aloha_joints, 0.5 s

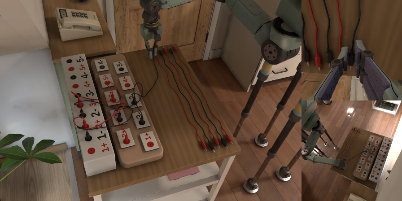R joints 77 107 -90 91 -70 92 -79, 681 -263 41, -6 4 -100, 100 6 -5, 11. Torso joints 618. Base. Camera 1041 749 920, -23 -62 -75, -95 30 4
[1.344, 1.861, -1.573, 1.592, -1.227, 1.607, -1.386, 0.09, 0.618, 0.000, 0.000, 0.000]

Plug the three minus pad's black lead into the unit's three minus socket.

[1.054, 1.811, -1.526, 1.054, -0.837, 1.940, -1.454, 0.00, 0.620, 0.000, 0.000, 0.000]
